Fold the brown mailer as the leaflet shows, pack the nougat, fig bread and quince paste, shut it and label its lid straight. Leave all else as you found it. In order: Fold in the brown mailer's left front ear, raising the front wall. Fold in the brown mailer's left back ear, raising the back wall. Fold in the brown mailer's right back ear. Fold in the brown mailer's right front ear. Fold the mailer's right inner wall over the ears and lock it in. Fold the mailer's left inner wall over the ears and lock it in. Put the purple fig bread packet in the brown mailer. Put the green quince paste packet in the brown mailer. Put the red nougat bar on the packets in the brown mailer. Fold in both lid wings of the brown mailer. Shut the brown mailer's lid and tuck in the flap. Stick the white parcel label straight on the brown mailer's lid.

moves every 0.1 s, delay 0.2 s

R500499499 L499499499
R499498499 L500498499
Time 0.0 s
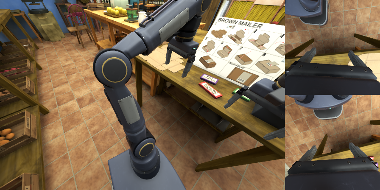C548 R583573286500600500455500589110e570538212 L537565347500600500455500589110e478536306 E563548

R499495499e500496500 L500495499e500496500
R499491498e500491499 L499491498e499491500
R499487498e500486499 L499487498e499487499
R500484499e500483499 L500483498e500483500
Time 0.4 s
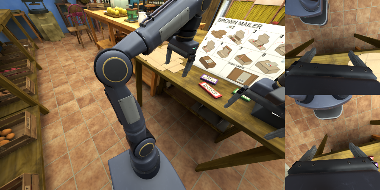C548 R583573286500600500455500589110e570539212 L537565347500600500455500589110e478537306 E563548

R500480499e500480500 L500480499e500480500
R500476499e500479501 L499476499e501479500
R499473499e500480502 L499473499e502479501
R499474499e500479501 L500474499e502479501
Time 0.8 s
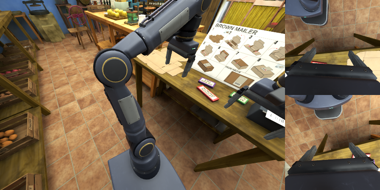C548 R583573286500600500455500589110e570539212 L537565347500600500455500589110e478537306 E563548

R499477498e500479500 L500477498e501479501
R500479498e500479500 L499478498e500479500
R500479499e500480500 L499479499e500480500
R499480499e500479500 L499480499e500480500
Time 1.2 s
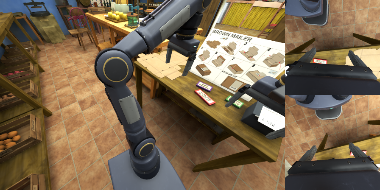C548 R583571285500600500455500589110e569539213 L537563347500600500455500589110e479537306 E563548

R499480499e500480500 L500479499e500480500
R500480498e500479499 L500479498e500480500
R500478498e500479500 L500478498e500479500
R499479499e500479500 L499479499e500479500
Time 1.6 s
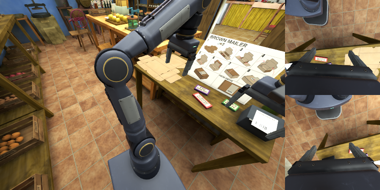C548 R583571286500600500455500589110e569539213 L537563347500600500455500589110e479537306 E563548

R499479499e500480500 L499479499e500480500
R499479499e500480500 L499479499e500479500
R499479498e500480500 L500479498e500480500
R500479498e500480500 L500479498e500480500
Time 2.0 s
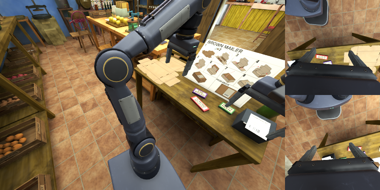C548 R583571286500600500455500589110e569539213 L537563347500600500455500589110e479537306 E563548

R500478499e500480500 L499478498e500480500
R499479499e500479500 L499479499e500479500
R499480498e500479499 L499479499e500479500
R500479498e500479499 L500478498e500479500
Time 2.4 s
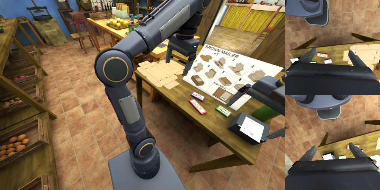C548 R583571286500600500455500589110e569539213 L537563347500600500455500589110e479537306 E563548

R500479498e501480500 L500479498e500480500
R499479499e500480500 L499480499e500480500
R499479499e500480500 L499479499e500480500
R499479499e500479500 L499478498e500479500
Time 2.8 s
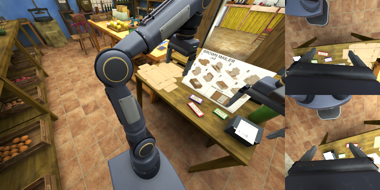C548 R583571285500600500455500589110e569539213 L537563347500600500455500589110e479537306 E563548

R500478498e500479500 L500478498e500479500
R500479498e500479500 L500479498e500479500
R499479498e500479499 L499478498e500479500
R499481498e500480499 L499480498e499480499
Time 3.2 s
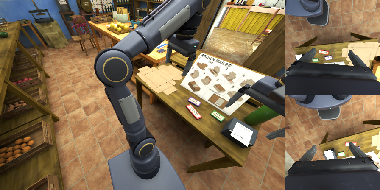C548 R583571285500600500455500589110e569539213 L537563347500600500455500589110e478537306 E563548

R499483499e501480499 L499483499e499480499
R500487499e501482498 L500487499e498482499
R500492498e500488498 L500492498e499489499
R499496498e500496499 L499495498
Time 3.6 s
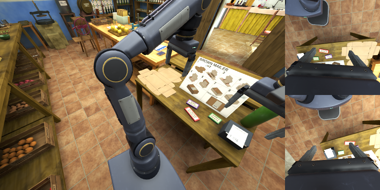C548 R583573286500600500455500589110e570539212 L537564347500600500455500589110e478537306 E563548

hold
hold
L499499498
hold
hold
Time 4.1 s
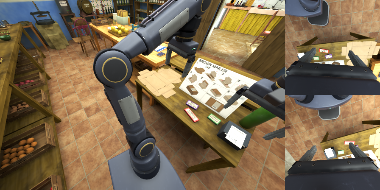C548 R583573286500600500455500589110e570538212 L537565347500600500455500589110e478536306 E563548

B500503500
B501509501
B502517502
R499499501 B504526503
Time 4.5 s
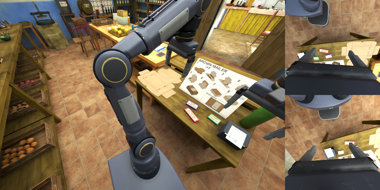C548 R583573286500600500455500589110e570538212 L537565347500600500455500589110e478536306 E563548

B505534504
B505540505
B505546506
B506551507
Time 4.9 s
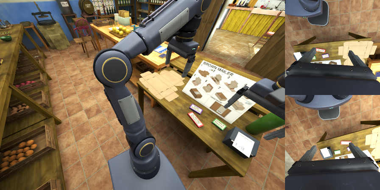C548 R583573286500600500455500589110e570538210 L537565347500600500455500589110e479536304 E563548

B507557508
B508561508
B508565508
B509568508
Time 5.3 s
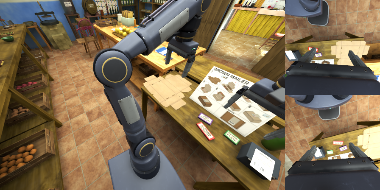C548 R583573286500600500455500589110e571538209 L537565347500600500455500589110e479536303 E563548

B509568508
B508570509
B508571509
B508567509
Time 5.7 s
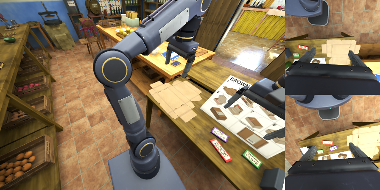C548 R583573286500600500455500589110e571538208 L537565347500600500455500589110e479536302 E563548

B509566508
B508564508
B508560508
B507555507
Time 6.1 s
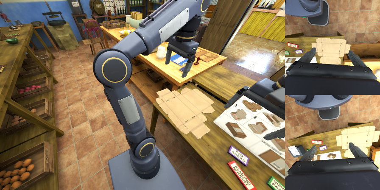C548 R583573285500600500455500589110e571538208 L537565347500600500455500589110e479536303 E563548

B507552506
B505545506
B505538505
B504531504
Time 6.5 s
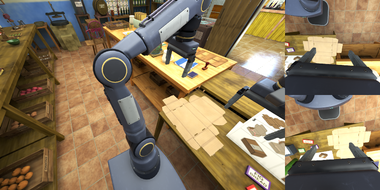C548 R583573285500600500455500589110e571538209 L537565346500600500455500589110e479536303 E563548

B503524503
B502516502
B501508501
hold
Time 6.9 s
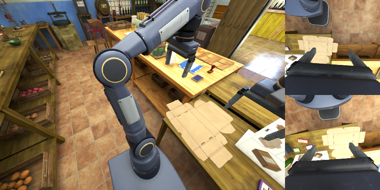C548 R583573285500600500455500589110e570538210 L537565346500600500455500589110e478536304 E563548

hold
hold
hold
hold
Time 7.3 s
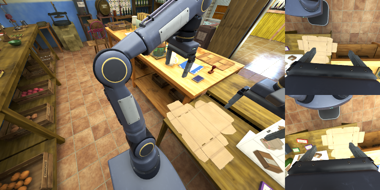C548 R583573285500600500455500589110e570538212 L537565347500600500455500589110e478536306 E563548

hold
hold
E497500
E481502
E453505
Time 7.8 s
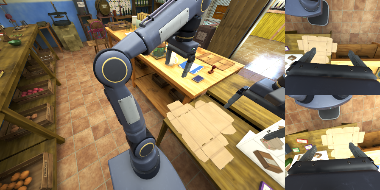C548 R583573286500600500455500589110e570538212 L537565347500600500455500589110e478536306 E563548

E420509
E389512
E367514
E358515
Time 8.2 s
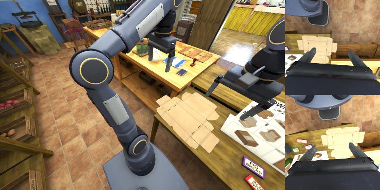C550 R569573303500600500436500577110e572538228 L511564353500600500436500577110e462536300 E551549

E363514
E380512
E409509
E446506
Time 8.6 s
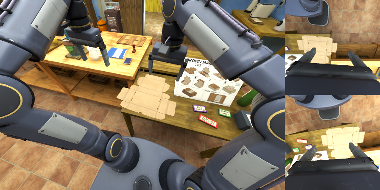C553 R515571330500600500404500528110e559536270 L439563338500600500404500528110e428534267 E516553

hold
hold
hold
hold
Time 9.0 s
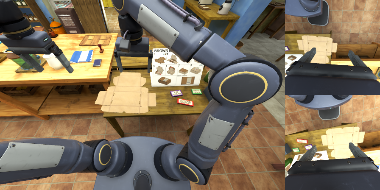C555 R490571331500600500400500504110e548536284 L414562321500600500400500504110e421534249 E502554

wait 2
R496520506 L500521504500500500460
R491541514 L499543510500500500460
R489551517 L498552512500500500460
R489549516 L498551511
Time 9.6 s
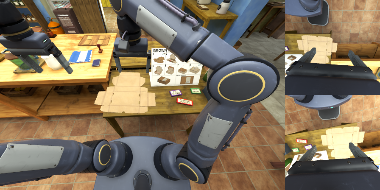C555 R489574332500600500400500503110e547536285 L414566321500600500400500503110e421534248 E502554

R489549516 L498551511
R490547516 L498549511501500500460
R490547516501500499500 L498549511501500500460
R490548516 L498550510500500500460
